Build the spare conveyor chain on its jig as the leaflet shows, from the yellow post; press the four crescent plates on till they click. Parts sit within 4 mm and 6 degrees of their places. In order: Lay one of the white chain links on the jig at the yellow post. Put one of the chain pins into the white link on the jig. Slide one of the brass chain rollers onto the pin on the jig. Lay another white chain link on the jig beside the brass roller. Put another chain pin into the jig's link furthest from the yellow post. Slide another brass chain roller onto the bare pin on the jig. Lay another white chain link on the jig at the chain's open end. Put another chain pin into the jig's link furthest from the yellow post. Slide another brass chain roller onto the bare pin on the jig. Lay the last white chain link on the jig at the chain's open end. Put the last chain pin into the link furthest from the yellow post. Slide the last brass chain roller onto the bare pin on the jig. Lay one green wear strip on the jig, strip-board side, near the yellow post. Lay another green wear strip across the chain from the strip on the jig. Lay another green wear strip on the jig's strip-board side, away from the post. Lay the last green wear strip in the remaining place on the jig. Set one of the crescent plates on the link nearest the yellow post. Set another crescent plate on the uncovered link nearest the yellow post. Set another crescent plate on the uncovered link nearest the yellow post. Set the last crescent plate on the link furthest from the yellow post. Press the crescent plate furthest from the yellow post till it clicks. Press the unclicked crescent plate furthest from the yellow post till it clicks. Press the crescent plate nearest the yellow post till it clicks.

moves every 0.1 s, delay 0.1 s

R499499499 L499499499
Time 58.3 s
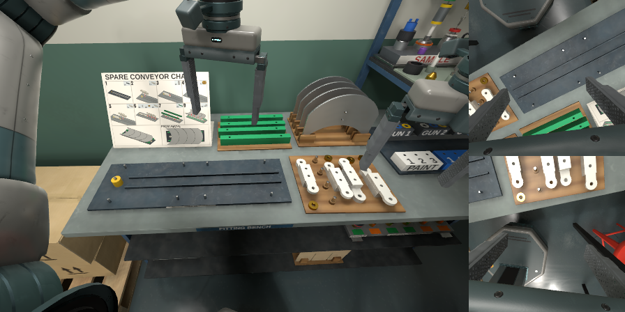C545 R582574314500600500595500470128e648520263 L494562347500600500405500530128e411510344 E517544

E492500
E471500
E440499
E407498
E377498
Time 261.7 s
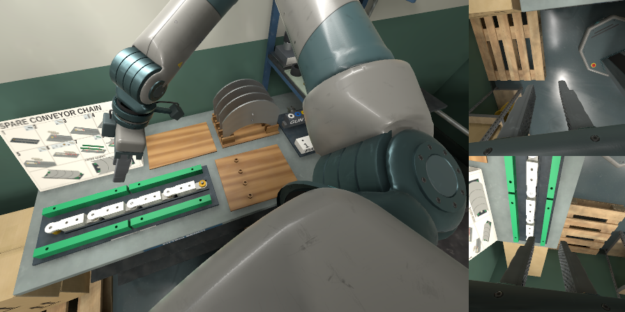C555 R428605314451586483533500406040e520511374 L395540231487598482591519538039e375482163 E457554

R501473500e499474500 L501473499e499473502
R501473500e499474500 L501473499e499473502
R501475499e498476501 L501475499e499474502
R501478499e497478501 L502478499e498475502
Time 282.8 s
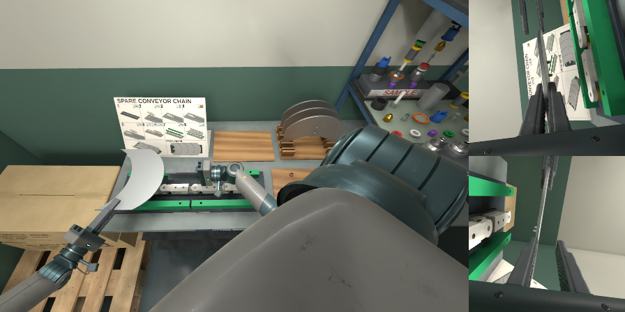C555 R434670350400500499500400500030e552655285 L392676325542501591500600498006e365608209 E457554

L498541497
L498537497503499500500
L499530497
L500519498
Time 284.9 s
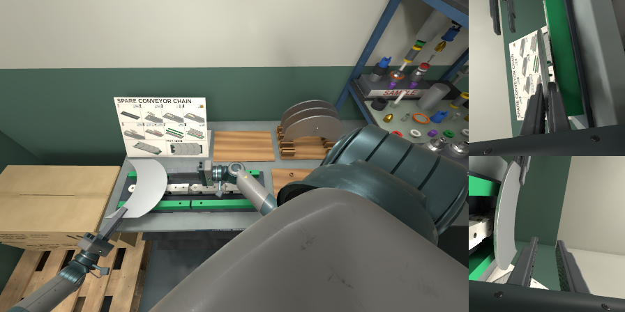C555 R434670350400500499500400500030e553655285 L391694324541501591499600500006e380623218 E457554

L502502499
L502502499
L501503499
L501503499503500499500
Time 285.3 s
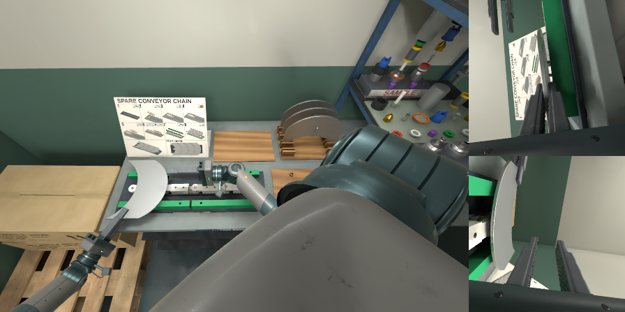C555 R434670350400500499500400500030e553655285 L391697324541500591501600500006e383625220 E457554

L502501499
hold
hold
L502497499
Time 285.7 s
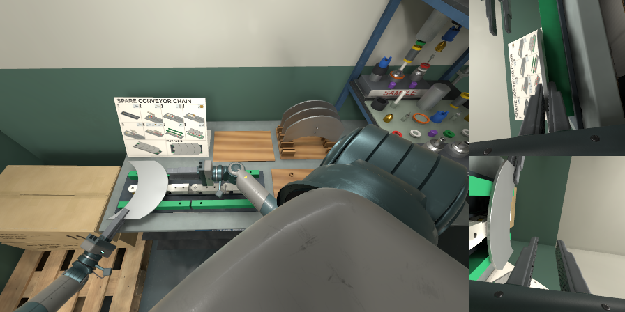C555 R434670350400500499500400500030e553655285 L390698324541499591500600501006e386627222 E457554

hold
L502497499502500499524
hold
hold
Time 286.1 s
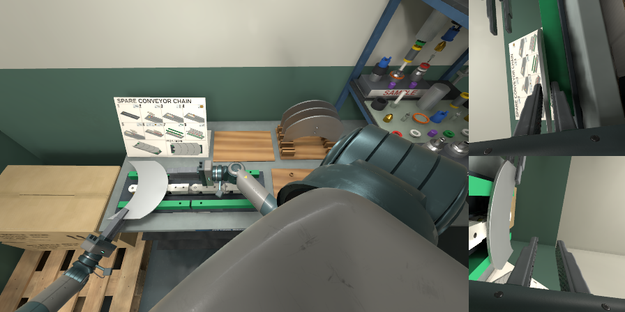C555 R434670350400500499500400500030e553655285 L390698324541498591501600502029e386628222 E457554

hold
R502499501 L500499498
R507499506500501498500 L498499493
R517497514499502496500 L494499485
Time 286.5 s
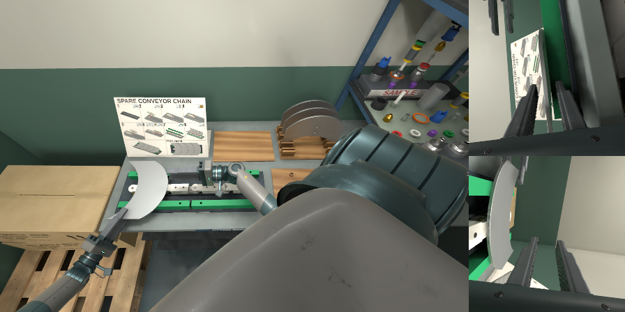C555 R434670351400500499500400500030e553655285 L391698324541497591501600502030e387628223 E457554

R533494525498504493500e527495513 L489499474
R549490533496505491500e540491516 L487498465
R563487540492508488500e553486518 L487495460500501499500
R571486543488511486500e561480520 L495489461501503497500
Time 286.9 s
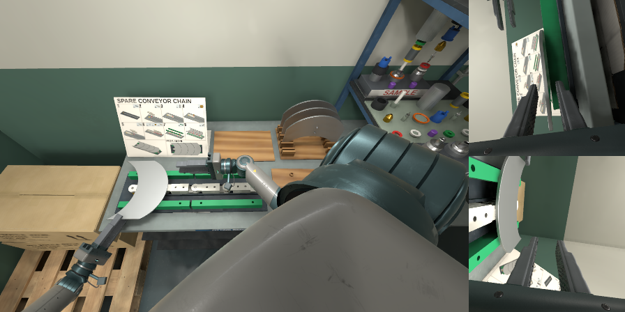C555 R446669359400508503492400503030e561653288 L387698316541497591501600502030e385628218 E457554

R574486545485514485500e564475521 L510479464502505494500e476483473
R575487548484516483500e562471523 L525470469502506493500
R573488549483518481500e557469526 L537464475502504495500
R572489549483519479500 L544463480502501498500
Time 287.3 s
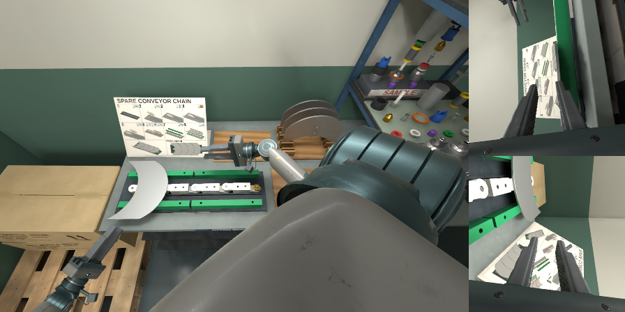C555 R470665375405528515475406522030e582646295 L390691304545493589508600504030e376622207 E457554

R572489549483521477500 L548461484502499501500
R574489550482522475500 L549460486501497502500
R576490548481523473500 L546462487499497504500
R576491546479523472500 L540467488498497505500
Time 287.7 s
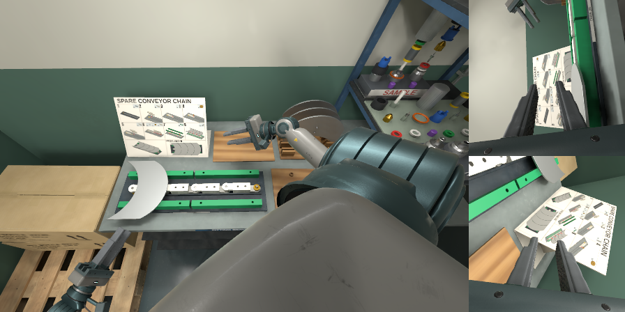C555 R494661392422556527460422548030e598634306 L405679299543493590507600505030e368614193 E457554

R577491543478522472500 L530475491498498505500
R578490540477522472500 L520483494498499504500
R581487535475522474500 L511491497
R583483530475522476500
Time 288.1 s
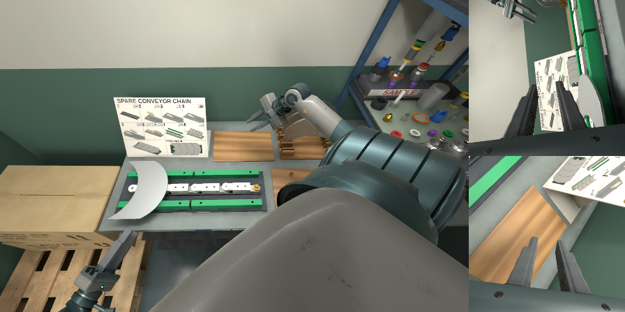C555 R520658407452584525455451575030e605620323 L415671296540497592502600502030e366610182 E457554

R584479524476522480500
R585476519478521483500
R586476513481520487500
R587478509484519489500
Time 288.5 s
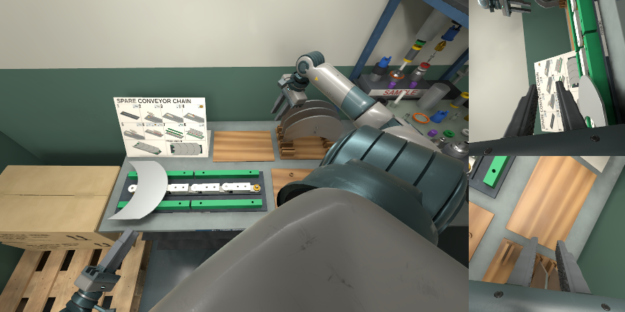C555 R548652415477597510469483594030e610603337 L416670296540498591501600502030e366610181 E457554

R588484505488518490500e515472504
R588490502491517489500e514479498
R584497500495515489500
R576502498497512489500
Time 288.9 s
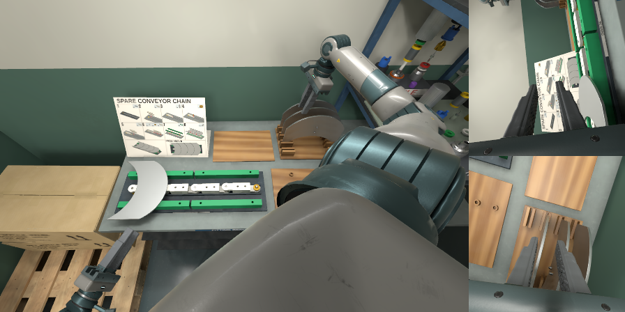C555 R578647418489599500489499599030e615592340 L416670296541498591501600502030e365610181 E457554

R558506497499508491500
R540507497500505493500
R521505497
hold
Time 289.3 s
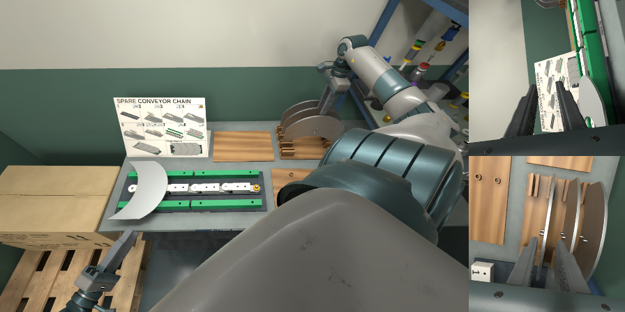C555 R596648418499600499499501600030e618589337 L416670296541498591501600502030e365610181 E457554

hold
R500500498
hold
hold
hold
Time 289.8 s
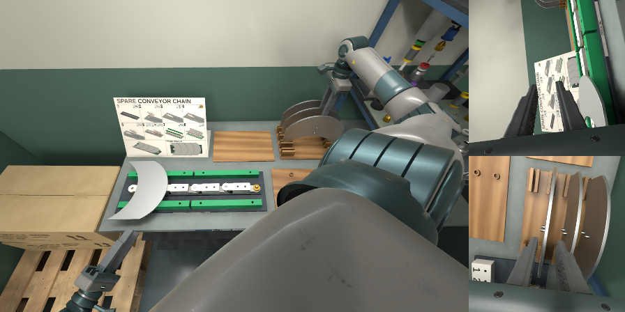C555 R598649418500600499499501600030e619589336 L416670296541498591501600502030e365610181 E457554

hold
R499498498 L499501498
hold
L499501498
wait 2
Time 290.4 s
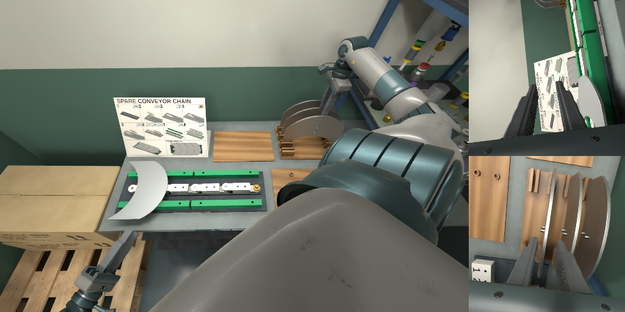C555 R598649418500600499499501600030e619589336 L415671296541498591501600502030e365610181 E457554

R500504498
R499510497
R499521497501501500500
R499529497502501500500
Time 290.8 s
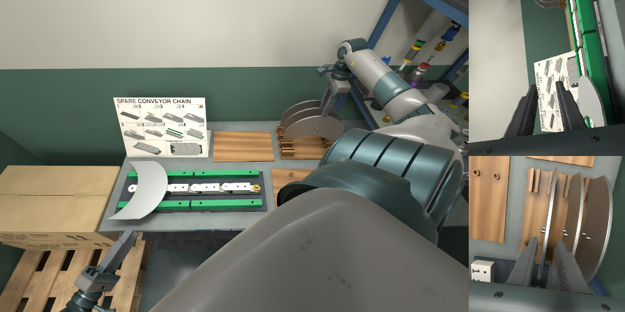C555 R597651418500600499499501600030e619590336 L415671296541498591501600502030e365610181 E457554

R500535497
R500535498
R500530498
R500521499
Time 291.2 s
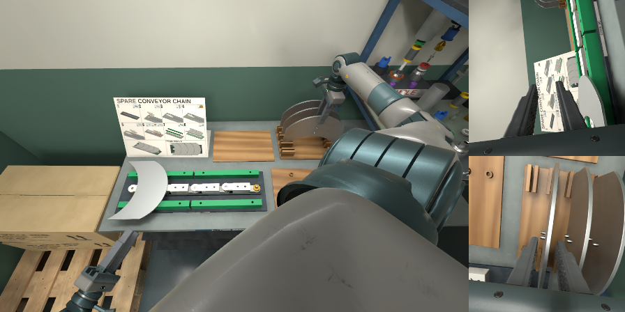C555 R597663417500600500500500600030e618595334 L415671296541498591501600502030e365610181 E457554

R500511499
hold
hold
hold
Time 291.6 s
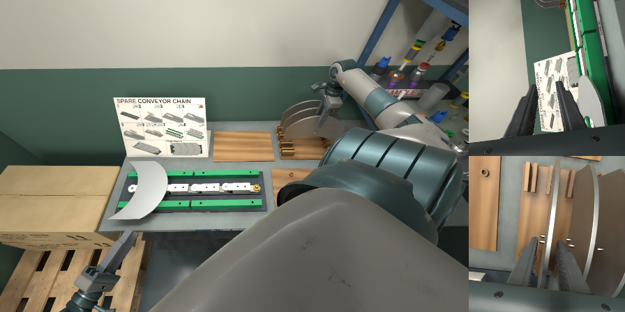C555 R597667417500600501500499600030e617597334 L415671296541498591501600502030e365610181 E457554

R500498499500500500470
hold
hold
hold
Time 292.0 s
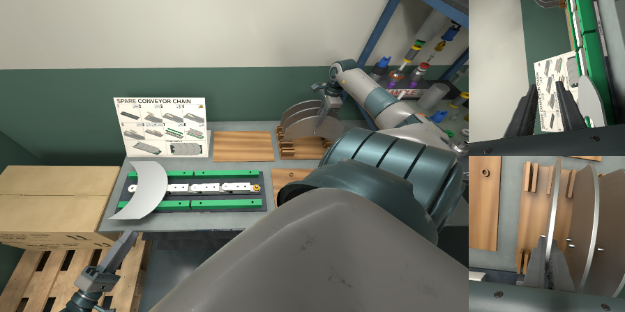C555 R597667417500600500500500600006e616597334 L415671296541498591501600502030e365610181 E457554

R500496499
R500492499
R500486499
R500479499
R500474499
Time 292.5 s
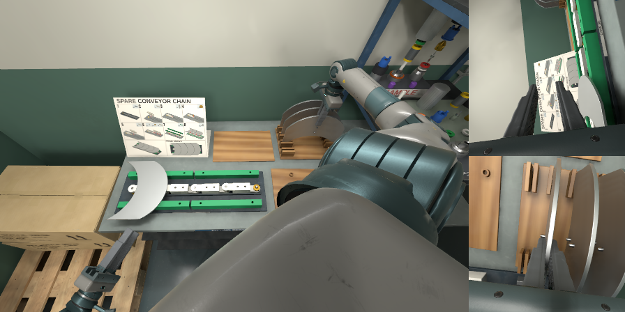C555 R597666417500600500500500600006e617596334 L415671296541498591501600502030e365610181 E457554

R499473498
R499473499
R499471499
R500473499
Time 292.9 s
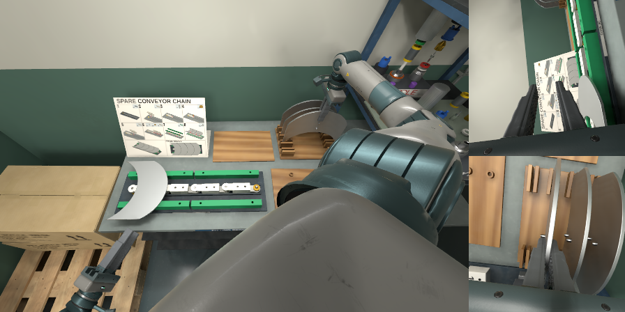C555 R597659417500600500500500600006e618593334 L415671296541498591501600502030e365610181 E457554

R500477499
R500484498
R500489498
hold
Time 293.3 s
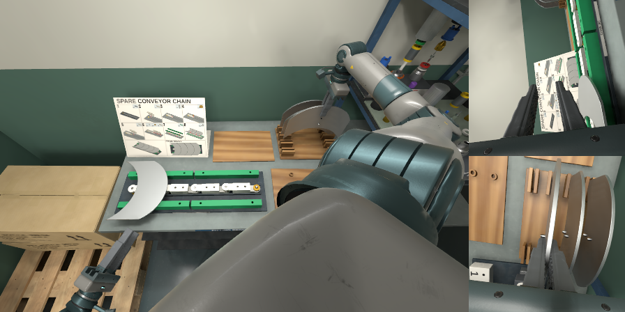C555 R597652417500600501500499600006e619591334 L415671296541498591501600502030e365610181 E457554

hold
hold
R494493497500498501500
R486489495499496503500
R470481492497492506500
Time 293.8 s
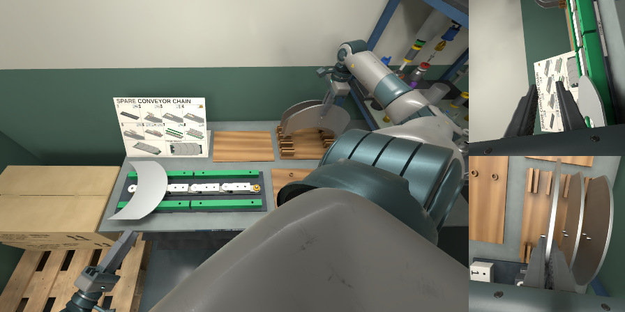C555 R597651417500600501500499600006e619590334 L415671296541498591501600502030e365610181 E457554

R456475488495488509500e498486512
R443472485495484512500e497484514
R435473481495481514500e495488514
R430478478496480515500e492496512
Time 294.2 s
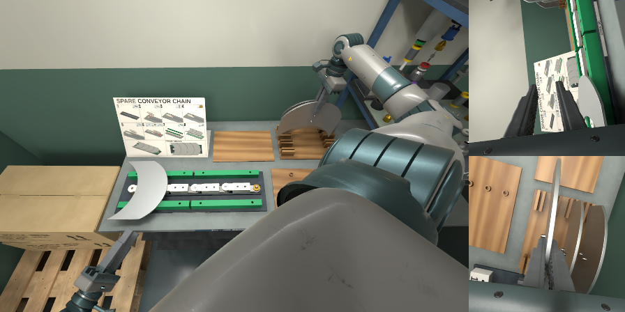C555 R584645414491599495487504599006e619587337 L415671296541498591501600502030e365610181 E457554

R428484476497480515500
R428490475499481516500
R427494474500481516500
R428498472502482518500
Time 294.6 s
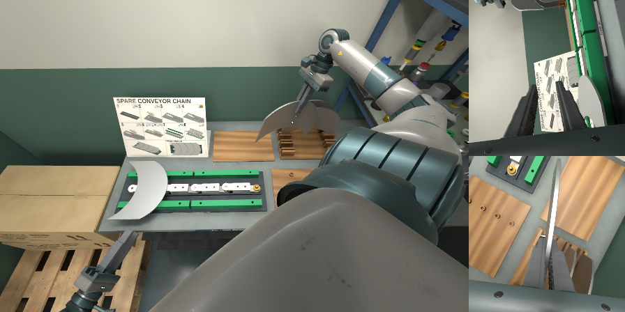C555 R561640407476596488464503593006e616587341 L415671296541498591501600502030e365610181 E457554

R429502470503482518500
R432505469505484519500e484537492
R434507469506485520500
R435508469507486521500
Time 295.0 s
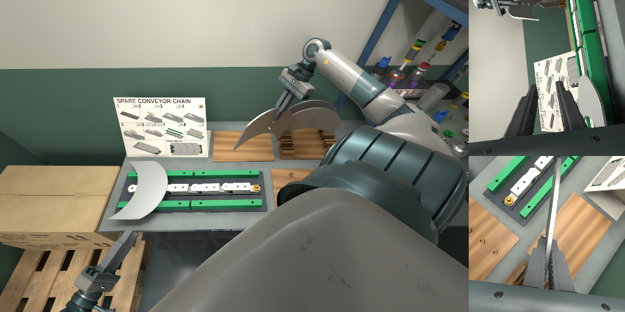C555 R538641398461591484446492584006e612595340 L415671296541498591501600502030e365610181 E457554

R437508470508486521500
R439508470508488521500
R441509469509489521500
R442509468509490522500e476546471
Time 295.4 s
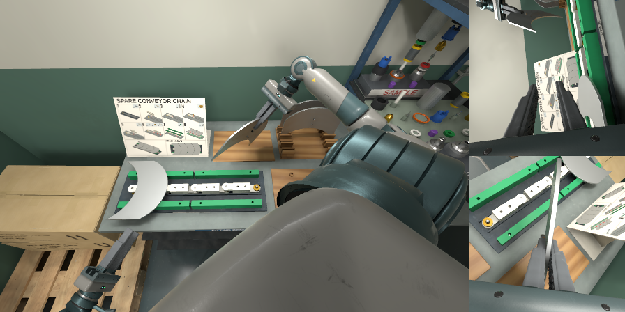C555 R517645389444581484437471572006e606609335 L416671296541498591501600502030e365610181 E457554

R444510468510490522500
R446511467510491523500
R448512467511492522500
R450514467512493522500
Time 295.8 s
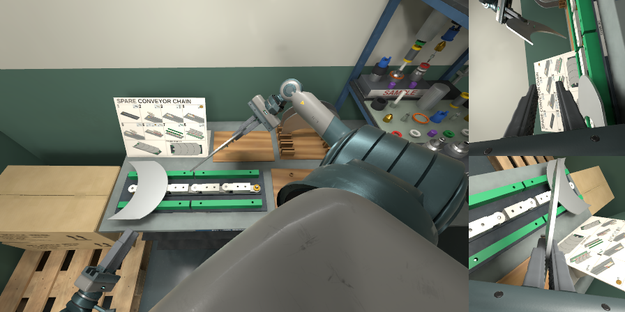C555 R498650379428568485439448560006e599624325 L416671296541498591501600502030e366610181 E457554

R451516467512494522500
R453518468513494522500e466540454
R454519470514495521500
R456520473515496520500
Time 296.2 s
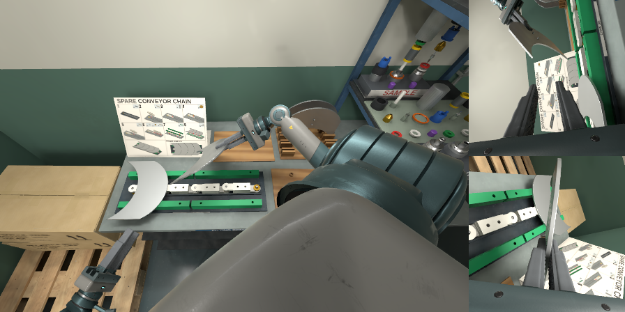C555 R481656369414550487450427547006e590637311 L416671296541498591501600502030e366610181 E457554

R458520475515497520500
R460520478516498520500 L500499499500500501500
R462518479517498519500
R464516480517499519500
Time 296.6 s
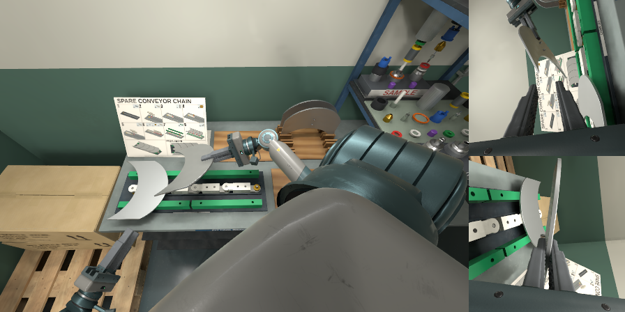C555 R467663361406532491467410530006e578647296 L416671296541498591501600502030e366610181 E457554

R467513481517500519500
R472511482515502518500e458514466
R477508484514503517500
R484504486511503513500
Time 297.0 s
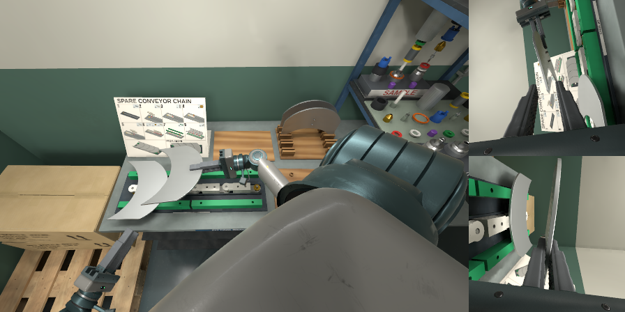C555 R455669354401513495487401511006e565653285 L416671296541498591501600502030e366610181 E457554

R489502490508502510500
R495500494
hold
hold
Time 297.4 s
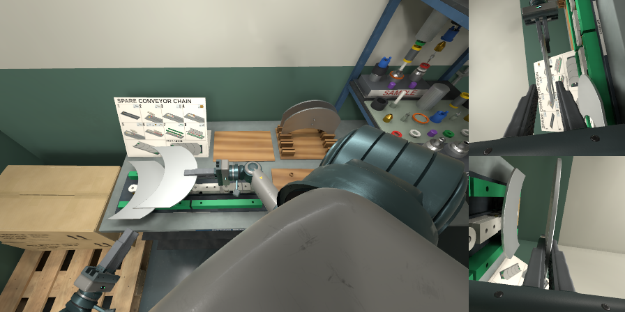C555 R450671351400501498499400500006e557655278 L416671296541498591501600502030e366610181 E457554

hold
R501497499 L503499505
L506499512
L510500525499501500500
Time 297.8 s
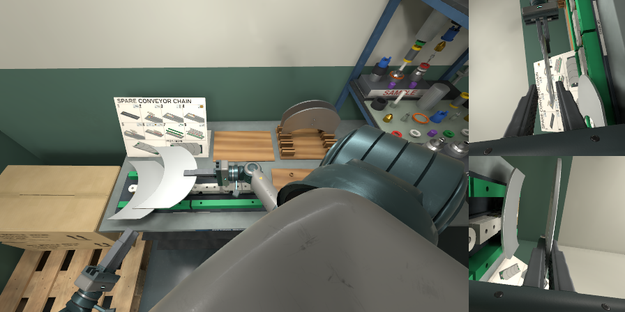C555 R450671351400501498499400500006e557655278 L416671297541498591501600502030e366610182 E457554

L514500536
L518499546499501499500
L520499549e508512540
L520499547499500500500e509512539
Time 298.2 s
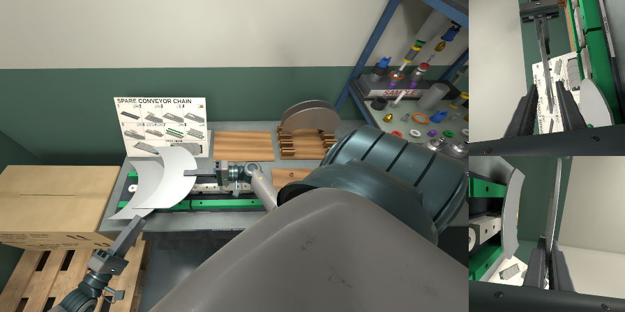C555 R450671351400501498499400500006e557655278 L420671309542499591501600501030e368613189 E457554

L520499542
L516499533
L512499523
L507499512
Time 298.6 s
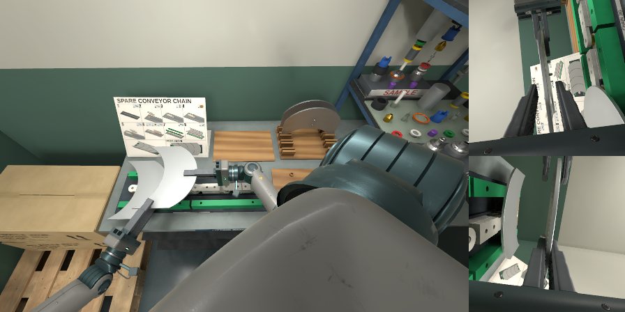C555 R450671350400501498499400500006e557655278 L426671323542499591501600500030e371617201 E457554

hold
hold
hold
L500499499
L500499499500500500470
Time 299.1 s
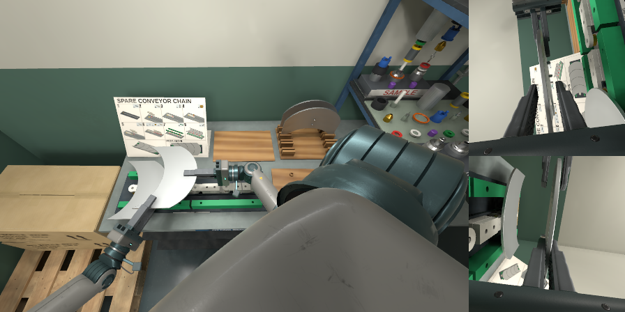C555 R450671350400501498499400500006e557655278 L427671325542499591501600500030e372618203 E457554

hold
hold
hold
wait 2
R501498499500500502524
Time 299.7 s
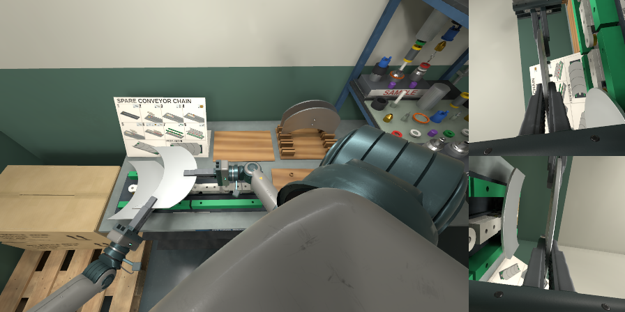C555 R450671350400501498499400500006e557655278 L427671325542499591501600500006e372618203 E457554

hold
hold
hold
R505500499
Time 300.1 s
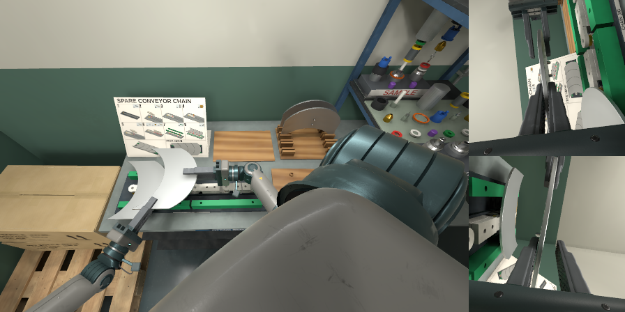C555 R450670350400500498500400500030e557655278 L427672325542503591500600497006e371617203 E457554

R513499499
R527499500
R543498500
R548499500 L502500500
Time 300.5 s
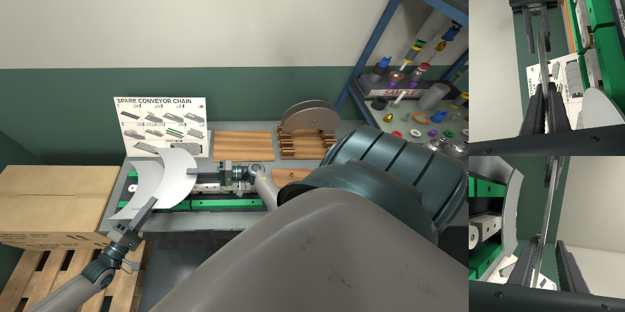C555 R455670351400500498500400500030e559655277 L427672325542502591500600497006e371617203 E457554

R543499499 L501507500503500498500
R529499499 L501518499503500497500
L500530499
R505499499 L499539498503499497500
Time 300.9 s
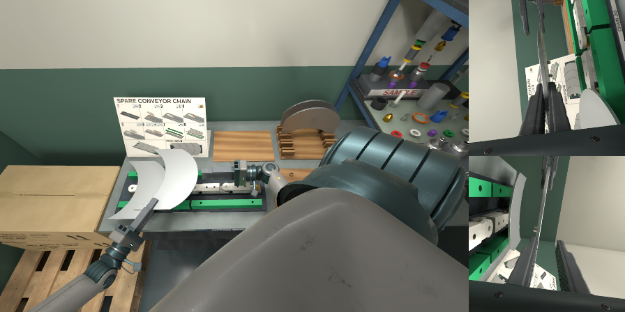C555 R468670351400500498500400500030e568653276 L427676325542501591501600498006e372619205 E457554

L500542499503499497500
L500539498503499496500
L501531498
L501519499
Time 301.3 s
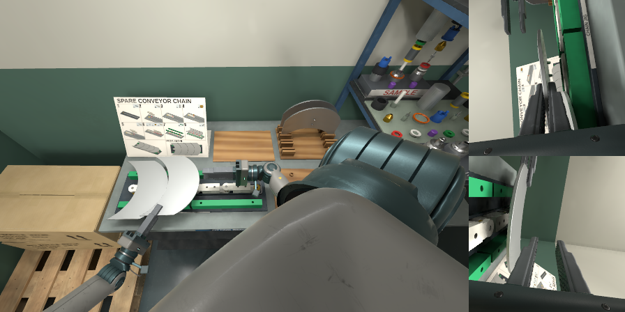C555 R469670351400500498500400500030e569652275 L427690325541499591504600499006e380626210 E457554

L501509499
hold
hold
hold
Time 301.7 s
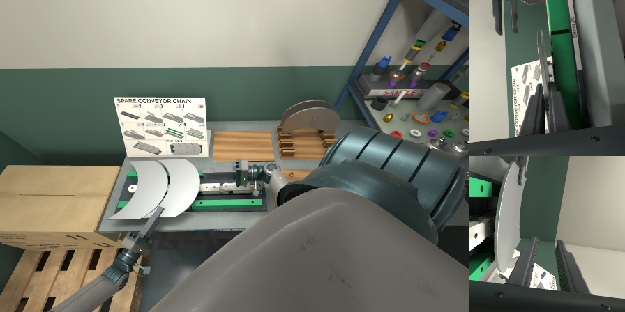C555 R469670351400500498500400500030e569652275 L427695325541500591504600498006e384629212 E457554

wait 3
R501499499 L501495499
hold
R502499500 L501495500
hold
R501499499
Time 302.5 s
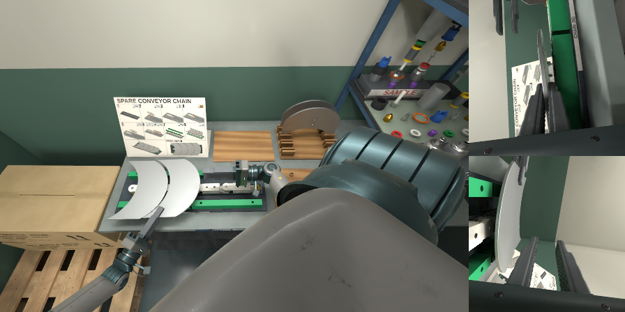C555 R469670351400500498500400500030e569652275 L427695325541500591504600498006e384629212 E457554

hold
hold
L500497498504500498500
L500498498505499498500
L500500498505499497500
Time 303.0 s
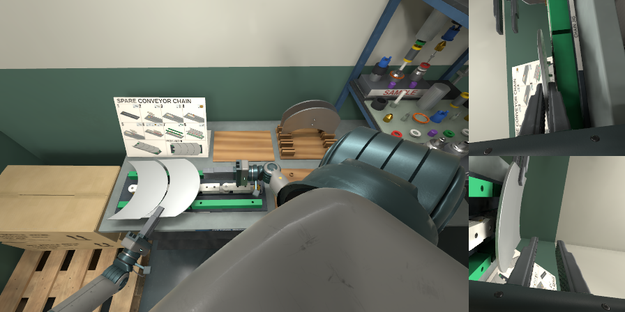C555 R469670351400500498500400500030e569652275 L427695325541499591505600499006e384629212 E457554

L500500499
L498500499
L497498499
L496498499
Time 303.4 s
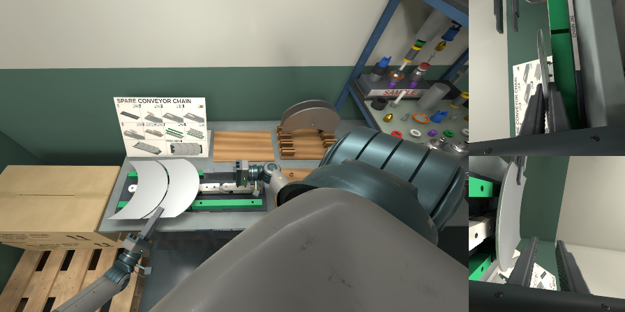C555 R469670351400500498500400500030e569652275 L426696325540497592506600500006e386630213 E457554

L497499499503500500500
L498500499503500502500
L500501499503500503500
L500501499
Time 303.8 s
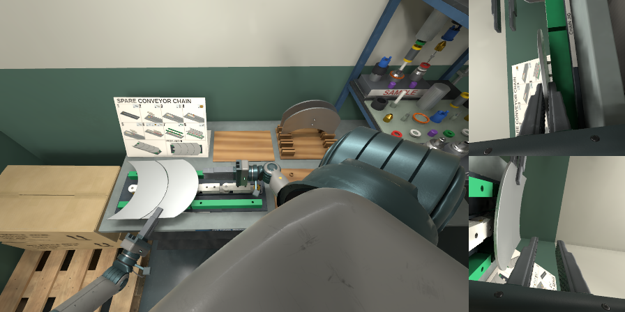C555 R469670351400500498500400500030e569652275 L425697325540498591504600500006e386630213 E457554

L501501499503500501500
L501501499503500501500
hold
hold
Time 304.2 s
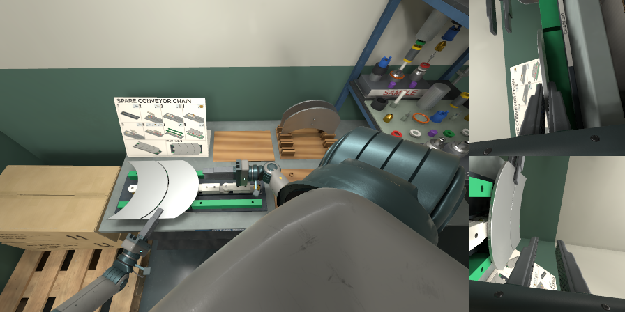C555 R469670351400500498500400500030e569652275 L425698325541499591500600501006e386630214 E457554

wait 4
L500498499
hold
hold
L501498499502500499524
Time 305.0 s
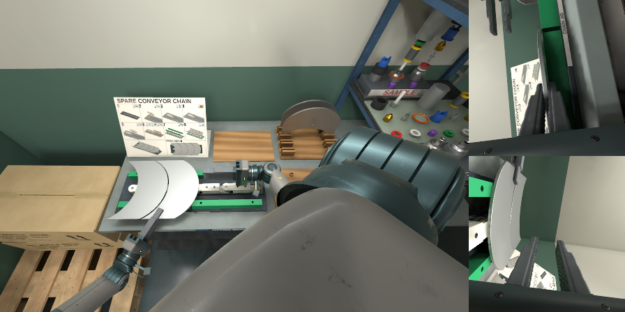C555 R469670351400500498500400500030e569652276 L425698325541499591500600501006e387631214 E457554

hold
hold
hold
R501499500 L499500498
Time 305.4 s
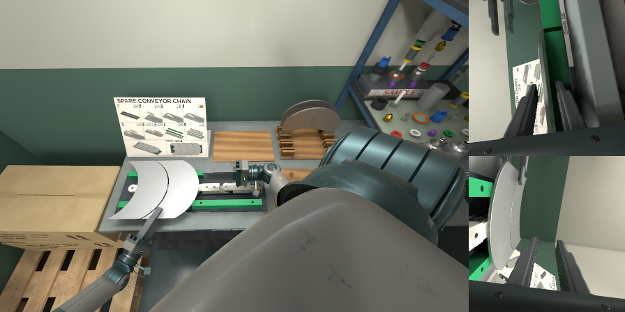C555 R469670351400500498500400500030e569652276 L425698325541497591501600503030e387631215 E457554

R505498504501499497500e503499505 L498499494
R511498510502499492500 L495499488
R522496522504500483500 L490499476e490495487
R534495534505501475500 L486499467
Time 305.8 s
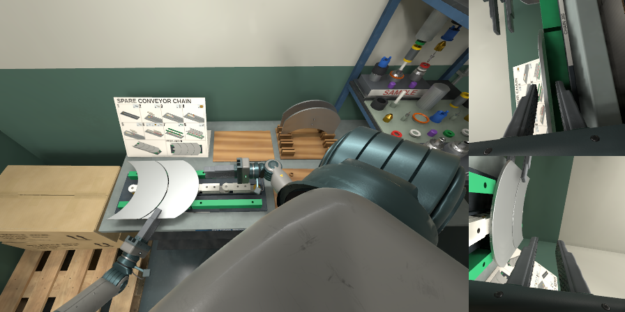C555 R471670353400505498495400499030e570652277 L424698323541497591501600503030e387631213 E457554

R546492547504503468500e556473548 L487497461500500499500
R555490556502506464500e557466556 L492493461
R560488561499511463500e552463558 L507484465501499498500
R563487563496516464500e544461558 L521473470501499497500
